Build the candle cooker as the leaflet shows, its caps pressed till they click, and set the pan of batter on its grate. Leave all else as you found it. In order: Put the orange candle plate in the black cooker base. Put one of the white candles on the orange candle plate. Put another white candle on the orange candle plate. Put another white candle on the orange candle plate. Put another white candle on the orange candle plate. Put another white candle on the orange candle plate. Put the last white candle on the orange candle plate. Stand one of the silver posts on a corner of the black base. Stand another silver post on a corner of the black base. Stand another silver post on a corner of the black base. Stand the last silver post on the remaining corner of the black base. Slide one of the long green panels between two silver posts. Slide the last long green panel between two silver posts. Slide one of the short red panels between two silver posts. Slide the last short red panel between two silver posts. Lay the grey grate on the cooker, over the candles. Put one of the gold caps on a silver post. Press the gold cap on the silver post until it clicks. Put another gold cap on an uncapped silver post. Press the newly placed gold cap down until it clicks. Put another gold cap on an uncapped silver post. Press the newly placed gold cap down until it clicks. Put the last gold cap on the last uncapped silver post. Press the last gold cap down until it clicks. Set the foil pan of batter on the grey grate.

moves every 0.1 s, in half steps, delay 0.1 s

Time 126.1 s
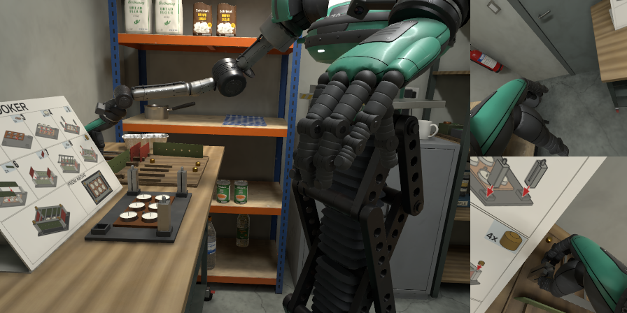C514 R393566492500600502400500509019t515529625i524563626m506563626r490541566l479539559e496500515 L531519326500600500588500548096t515512623i521394624m504394625r487393622l472396602e631498352

Rt502519494i499492497m500492496
Rr500500497l501500497
Ri499491498r500500497l501501498
Rm499492497l501501498
Ri498491497r500500497l500500498
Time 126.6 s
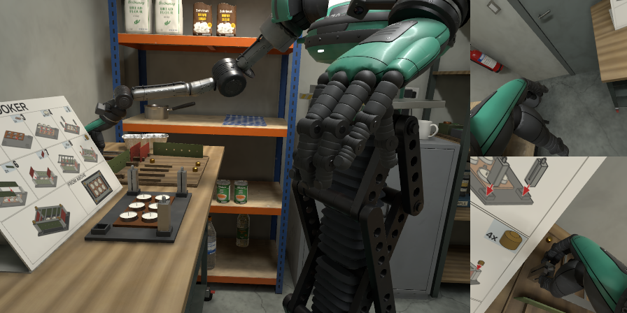C514 R393566492500600502400500509017t515531624i524562626m507563625r490540561l479540555e496500515 L531519326500600500588500548096t515512623i521394624m504394625r487393622l472396602e631498352

hold
R500494500r500501497l500500498
R500476500
R504452501500498500500
R516430498500494498500r499501498l500501498
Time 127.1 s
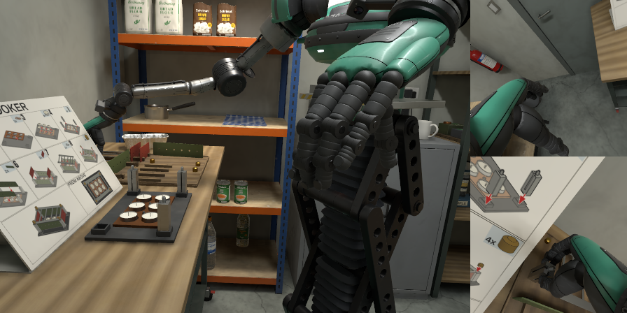C514 R393562492500600502400500509017t515531624i523562625m506563625r490541558l479540553e497499517 L531519326500600500588500548096t515512623i521394624m504394625r487393622l472396602e631498352

R535418495500490498500
R562430490500482500500
R587452483500474500500
R602476479500468498500
R606490478500466498500e555480574
